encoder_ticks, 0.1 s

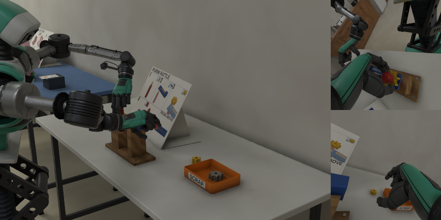R joints 100 41 -118 124 -9 -75 125, 548 -52 914, 64 22 -73, 76 -10 64, 35, tips 15 12 124, 15 81 125, 6 44 74, -10 40 66, -21 39 59. L joints 112 53 -109 94 134 -76 -84, 463 177 928, 0 2 -100, 43 90 2, 42, tips 15 -18 125, 24 -75 126, 6 -75 126, -10 -40 62, -21 -39 57. Torso joints 219. Base. Camera 235 -1553 1484, 23 92 -31, 97 -25 -2
3184,2519,700,3454,1942,1198,3472,35,15,12,124,15,81,125,6,44,74,-10,40,66,-21,39,59,3325,2653,807,3112,3568,1184,1087,42,15,-18,125,24,-75,126,6,-75,126,-10,-40,62,-21,-39,57,219,0,0,2048

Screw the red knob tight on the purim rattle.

3185,2520,701,3456,1943,1196,3471,36,15,12,124,15,81,125,6,44,74,-10,40,66,-21,39,59,3363,2771,782,3256,3473,1384,1406,42,15,-18,124,24,-75,126,6,-75,126,-10,-40,65,-21,-40,59,218,0,0,2048
